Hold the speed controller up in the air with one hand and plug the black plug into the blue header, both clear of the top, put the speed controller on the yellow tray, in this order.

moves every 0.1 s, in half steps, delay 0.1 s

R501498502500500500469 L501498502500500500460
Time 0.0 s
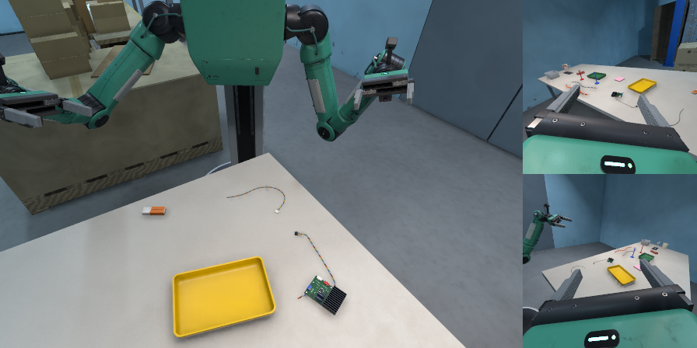C542 R395581381594507467471467410110e346630475 L572588409464507407412531536110e570664503

R511500503502500503500 L498502497501500497460
R525502503506502506500 L494508487501498490463
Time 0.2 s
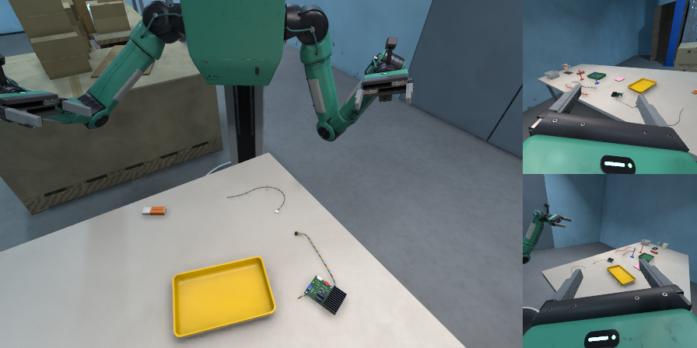C542 R395581381594507467471467410096e346630475 L572587409465507407412531536094e570664503

R549506503512504511500 L489516474504498481500
R569510501518508517500 L483522461508496471500
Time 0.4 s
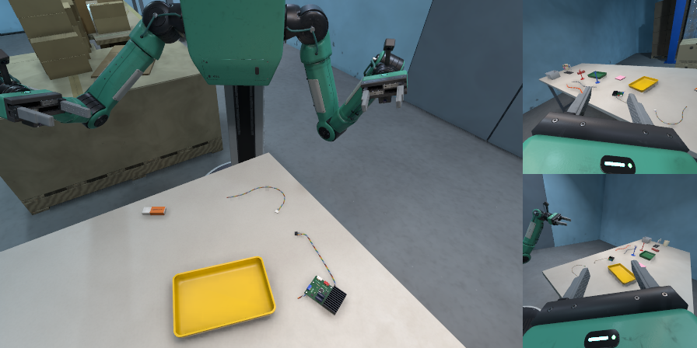C542 R399581381594511466471469410079e346629475 L571589407466509407413535535068e570664502

R585514501523510521500 L480528453509496466500
R593516501527510524500 L478530450510498463500
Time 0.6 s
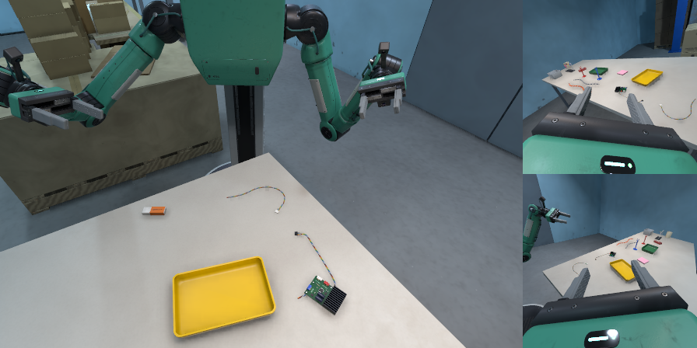C542 R407583381592519465470473408079e345628474 L568591402468516406417543535068e573662501

R594516503527512524500e502468458 L477530448512500462500
R592514504525512525500e511472453 L477530448512500462500
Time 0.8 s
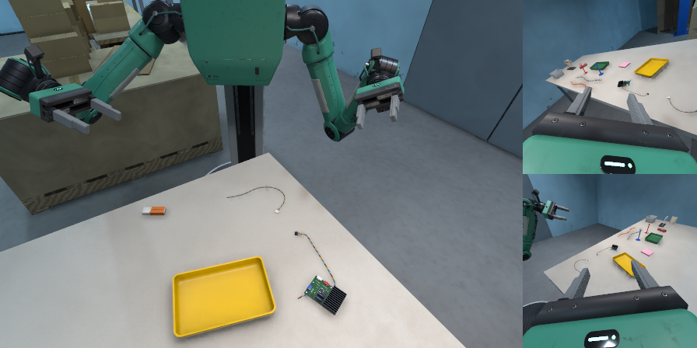C542 R416585381588531464469480407079e344624472 L566595396471523407423553537068e576661498

R594514503524514523500 L477530448512500462500
R594514503524514523500 L478528450513502464500e526476455
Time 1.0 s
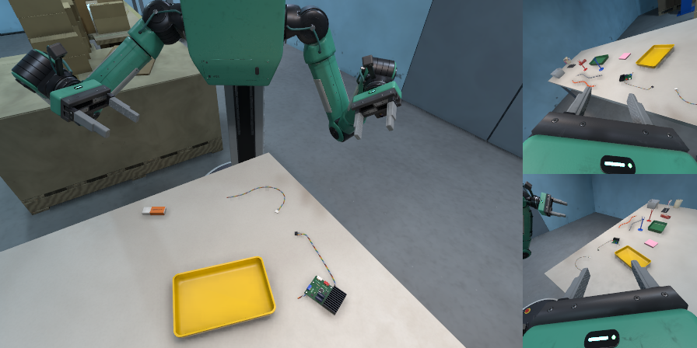C542 R426586381583541463466485407079e345621467 L563598391475531408431561539068e580659494

R594516503522516524500 L478530450513504464500e526474451
R591514502522516524500 L476530451514506465500e526472448
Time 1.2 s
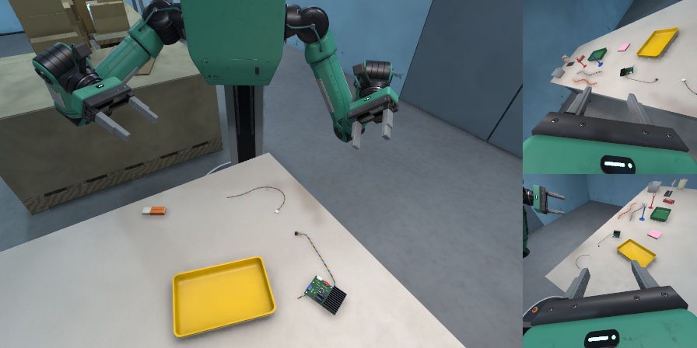C542 R436588381578551463462491408079e347618460 L561601385479538410440568543068e583656490

R589514503522516524500 L476530451514506465500e525468446
R590514505522518524500 L476528451514506465500e521466442
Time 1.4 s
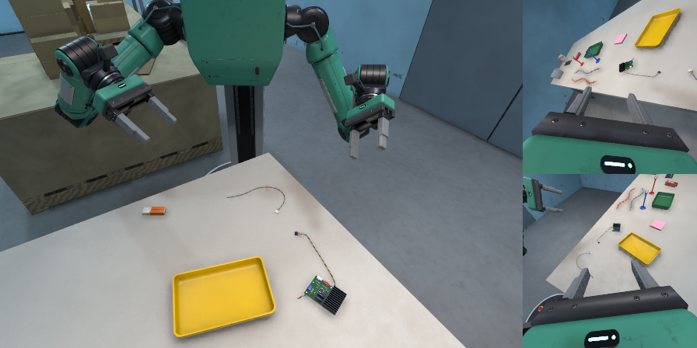C542 R445590381571560463458494410079e352614453 L559605379482545412450573547068e586653485

R590522505520518525500 L475528449515508464500e517464440
R585530504519520523500 L476528451517510466500e511464439
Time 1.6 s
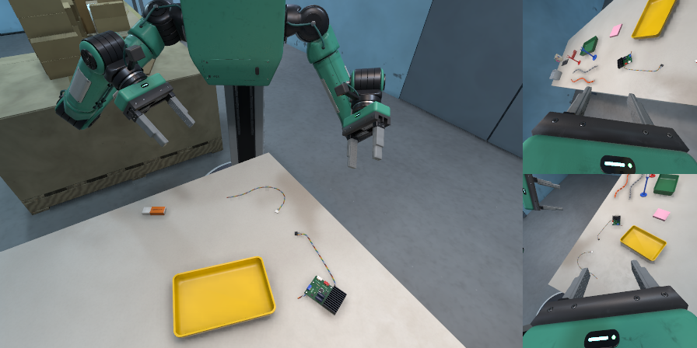C542 R455592381563569464452498412079e358611445 L556608374487551415461576552068e588650479

R578538503518520522500 L475528449517510466500e506464437
R567548505518518522500 L475528452518510468500e500464436
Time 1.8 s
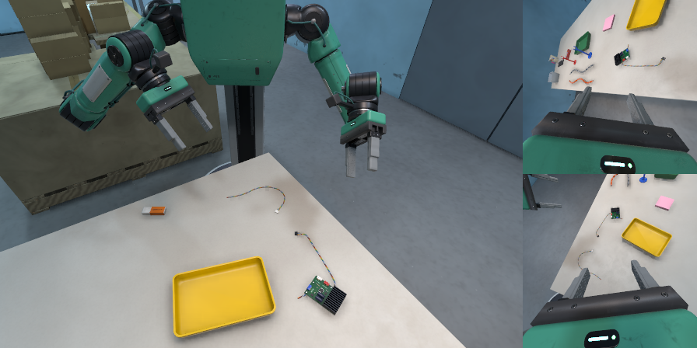C542 R464596381554577465446500416079e366608438 L553611368491558419473577558068e590646473

R548546505513514518500 L475526452518512468500e494464438
R531536504508510514500 L475526452519514469500e496458437
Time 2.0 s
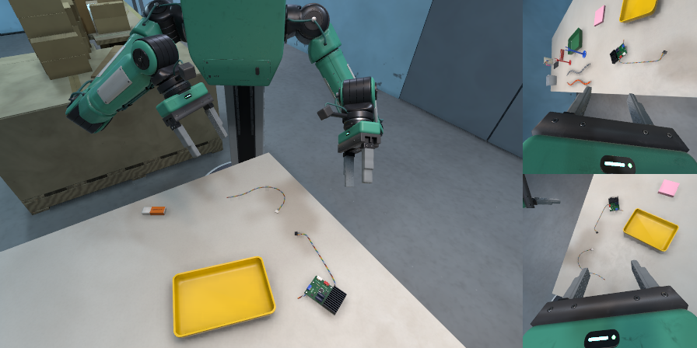C542 R471601381546583467441500419079e374606433 L551614363495564423484576563068e590642466

R514522503504506507500 L473526453519514469500e510442437
L473526453519514469500e522428437
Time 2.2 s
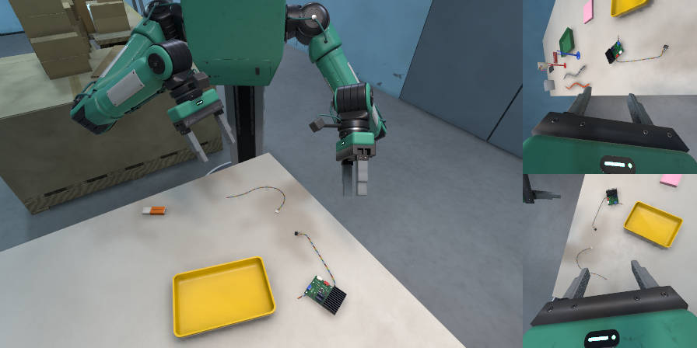C542 R474605381541585468438500421079e378606431 L548618357499569428495572569068e589638460

L475526452521516470500e510432437
R498498504500500500500 L476526451522516472500e496434434
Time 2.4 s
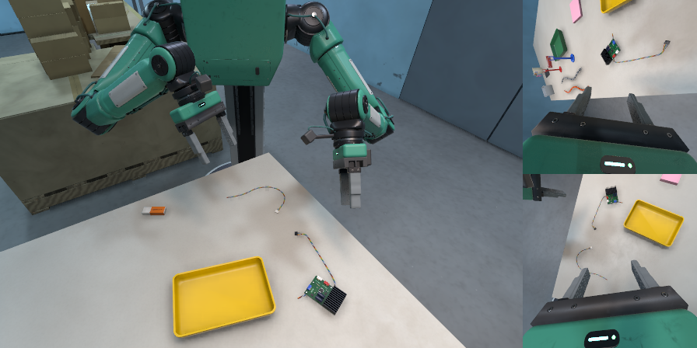C542 R474605381541586468438500422079e379606431 L546621352504574433507567574068e592631453

R498498501 L475526452524518473500e484440437
L476526454522518475500e481438439
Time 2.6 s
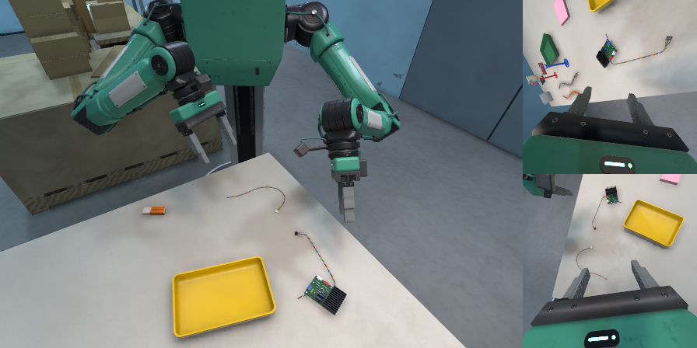C542 R474605381540586468438500422079e379606431 L543624347508579439518559579068e591624447

L476526454523518476500e468446442
L476526454523518476500e452456443
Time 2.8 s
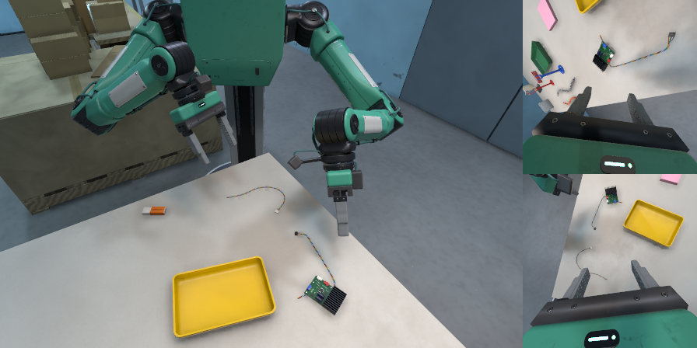C542 R474605381540586468438500422079e379606431 L541627342512583445528550582068e590618441

L474528455524518478500e443464446
L474532455524520478500e444454445
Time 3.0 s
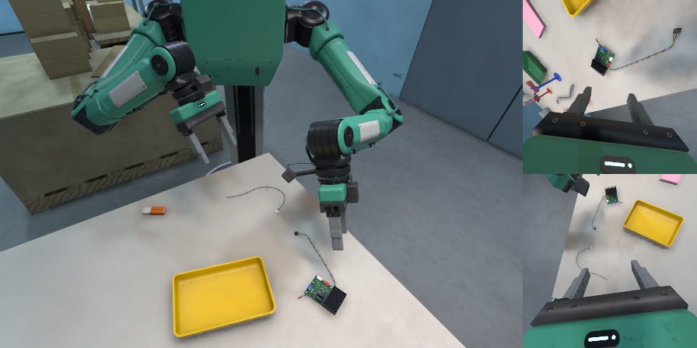C542 R474605381540586468438500422079e379606431 L539630336516586452538540584068e585613435

R499498503 L478532457525520480500e442452449
L479534459525520480500e433458453
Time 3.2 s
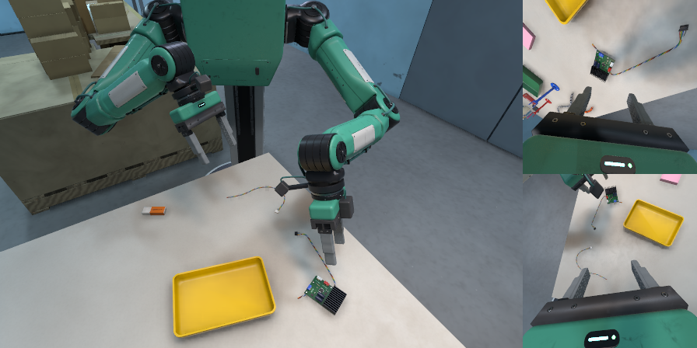C542 R474605381540586468438500422079e379606431 L536634331520589458547529584068e580608429

L479536463526520481500e421468457
L480538465524520482500
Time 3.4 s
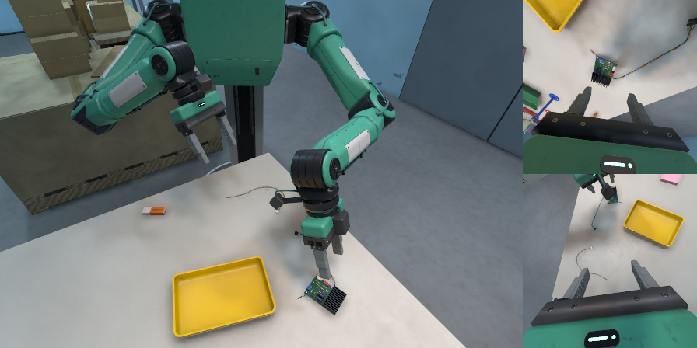C542 R474605381540586468438500422079e379606431 L534638327524591465554517582068e573604424

L483534473520516487500
L489524483515512490500
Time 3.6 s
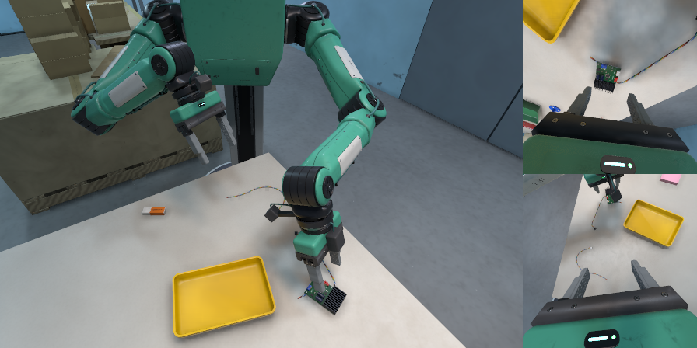C542 R474605381541586468438500422079e379606431 L532642323527592472561506579068e565601420

L495512492508506495500
hold
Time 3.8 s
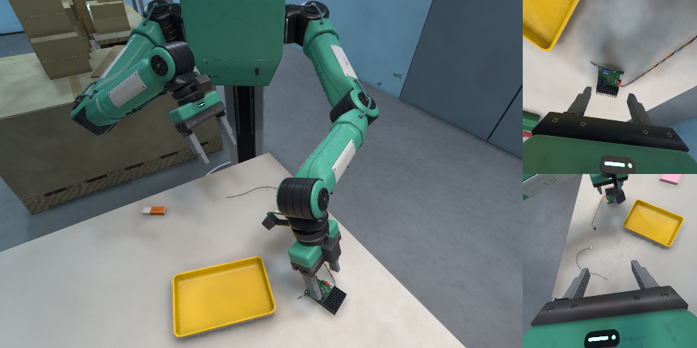C542 R474605381541586468438500422079e379606431 L531645321529593476563500577068e559599418

hold
hold
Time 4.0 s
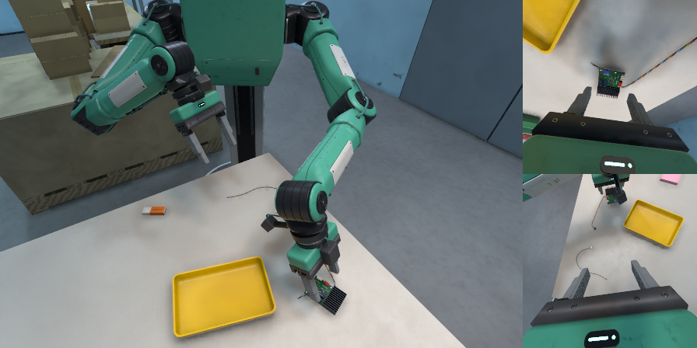C542 R474605381541586468438500422079e379606431 L531645321529593476564500577068e557598418

hold
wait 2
R500498504 L499496506
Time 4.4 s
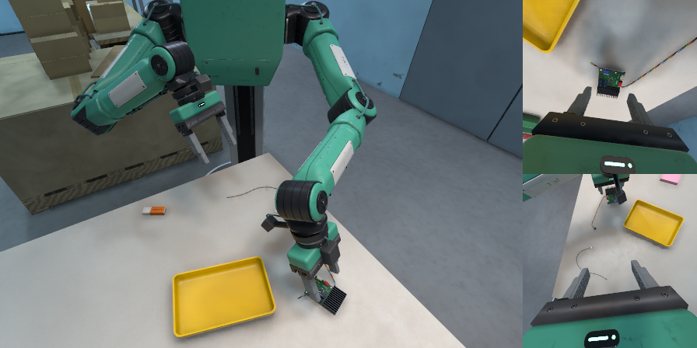C542 R474605381541586468438500422079e379606431 L531645321529593476563500577068e557598418

R499496506
L500496504
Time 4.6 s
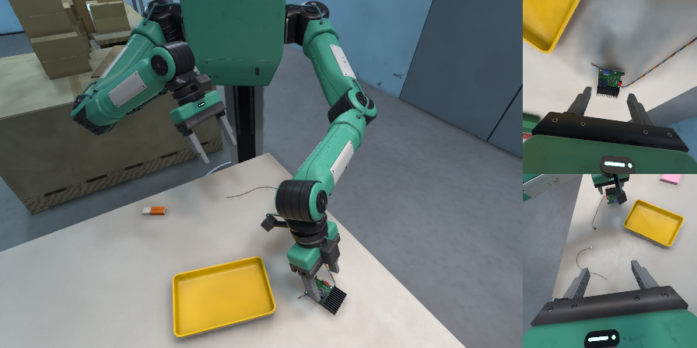C542 R474605381541586468438500422079e379606431 L531645321529593476563500577068e557598418

hold
hold
L499500503
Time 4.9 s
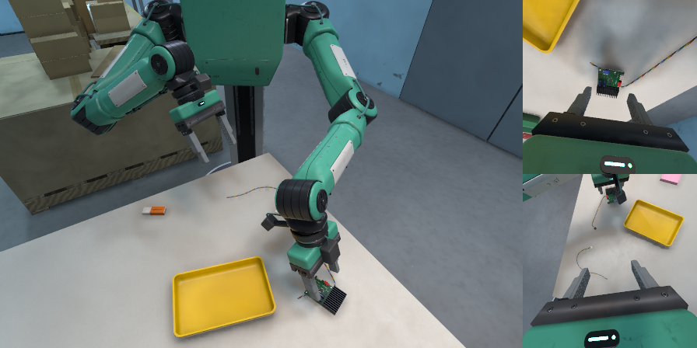C542 R474605382541586468438500422079e379606431 L531645321529593476563500577068e557598418

L498510501
L497522499
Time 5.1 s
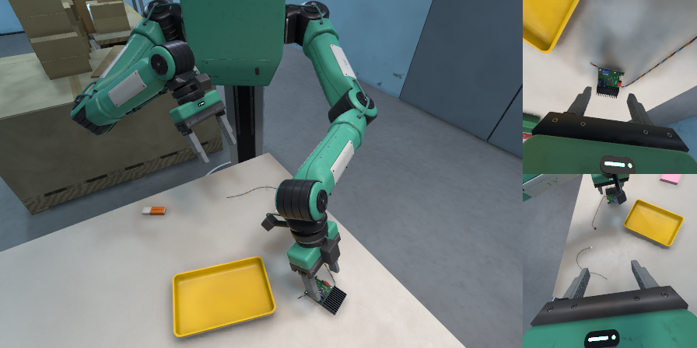C542 R474605382541586468438500422079e379606431 L531645321529593476563500577068e557598418

L497532499
L498534501
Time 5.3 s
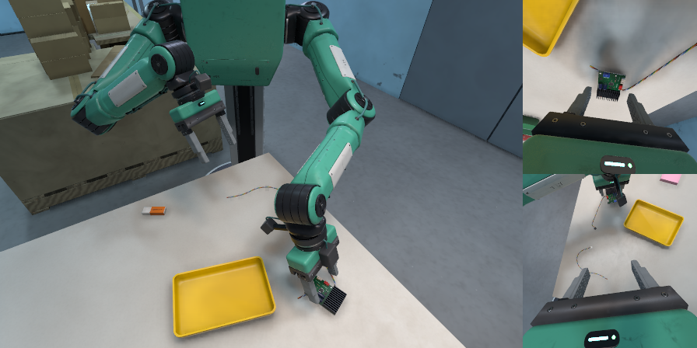C542 R474605382541586468438500422079e379606431 L531648321529593476563500577068e557599418

R501498502 L498526504
L499514503
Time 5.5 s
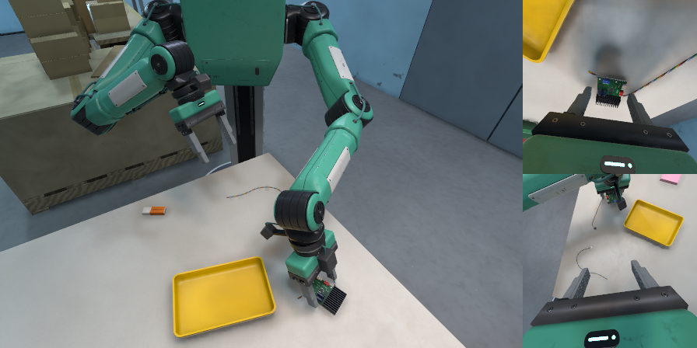C542 R474605381541586468438500422079e379606431 L531652321529593476563500577068e555600418

L499508503
L499508503
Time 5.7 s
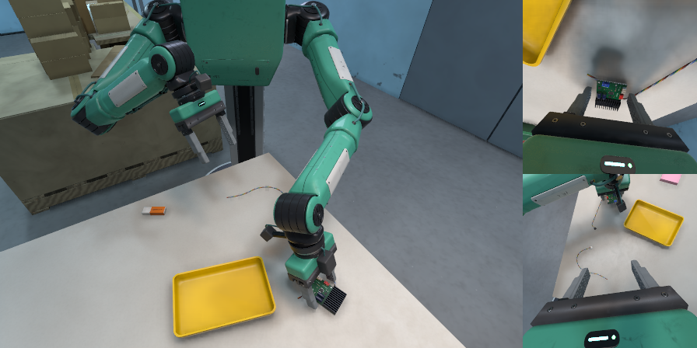C542 R474605381541586468438500422079e379606431 L531653321529593476563500577068e555601418

hold
hold
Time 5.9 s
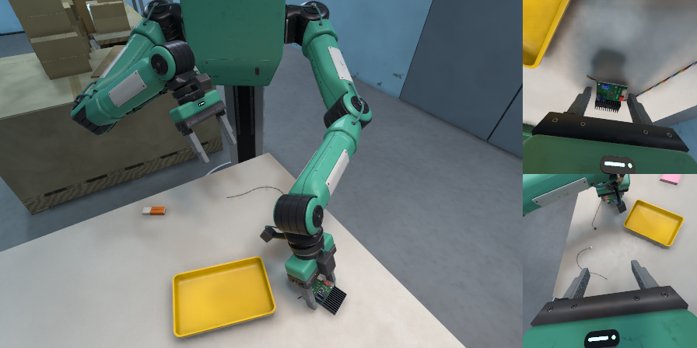C542 R474605381541586468438500422079e379606431 L530654321529593476563500577068e555602419

L499500503501498502500
hold
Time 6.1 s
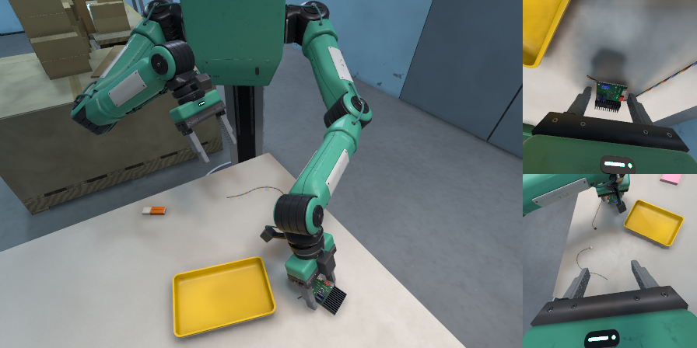C542 R474605382541586468438500422079e379606431 L530654321529593476563500577068e555602419

hold
hold
L501498502500500500460
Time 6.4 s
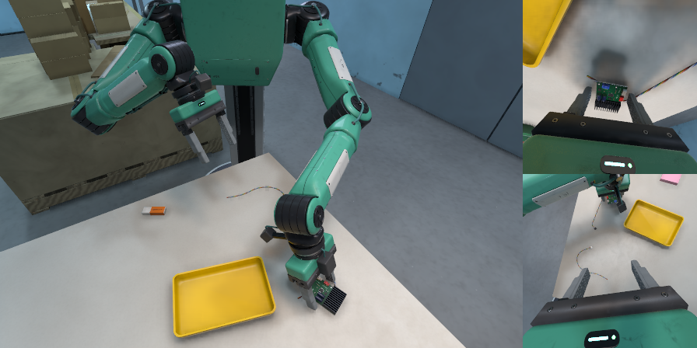C542 R474605382541586468438500422079e379606431 L530654321529593476563501578068e555601418

L501498502500500500460
L501498502500500500460
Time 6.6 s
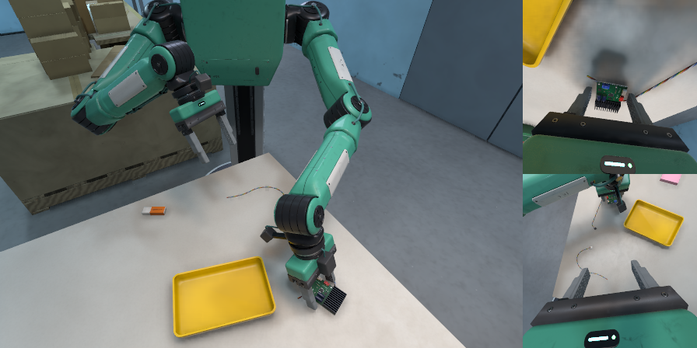C542 R474605381541586468438500422079e379606431 L530654321528593476563501578057e555601418

L500498504502500499460
L500498504501500497490
